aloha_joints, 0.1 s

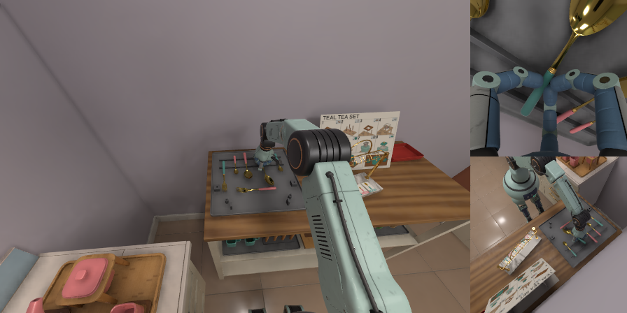R joints -2 50 65 1 49 -99, 655 30 23, 13 2 -99, -18 98 0, 7, tips 0 -16 133, 9 6 131, -5 6 132. Torso joints 279. Base. Head -3 44. Camera 55 205 673, 72 -4 -69, -6 -100 0
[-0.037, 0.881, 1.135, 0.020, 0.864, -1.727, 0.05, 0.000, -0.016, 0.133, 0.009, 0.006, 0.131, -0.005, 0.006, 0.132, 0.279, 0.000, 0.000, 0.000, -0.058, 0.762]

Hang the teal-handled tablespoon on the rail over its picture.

[-0.037, 0.853, 1.132, 0.020, 0.894, -1.726, 0.00, 0.000, -0.010, 0.129, 0.006, 0.003, 0.129, 0.000, 0.000, 0.127, 0.279, 0.000, 0.000, 0.000, -0.058, 0.762]
